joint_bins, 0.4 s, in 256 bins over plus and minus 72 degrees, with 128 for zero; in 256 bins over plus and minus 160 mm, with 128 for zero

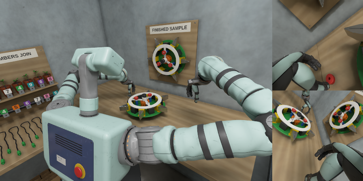R joints 76 109 -33 118 137 -77 26, 473 -299 1022, 0 0 -100, 82 57 0, 48, tips 13 9 104, 20 70 105, 5 70 105. L joints 114 64 -87 100 93 -82 96, 640 164 910, 0 0 -100, -100 -10 0, 41, tips 13 -13 104, 20 -66 106, 5 -66 105. Torso joints 119. Base. Camera -178 -394 1363, 77 49 -41, 49 -87 -11

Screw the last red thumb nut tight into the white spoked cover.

128 128 128 128 128 128 128 153 128 128 128 128 128 128 128 128 128 126 128 128 128 125 129 129 125 128 127 128 128 129 128 128 129 128 128 128 128 128
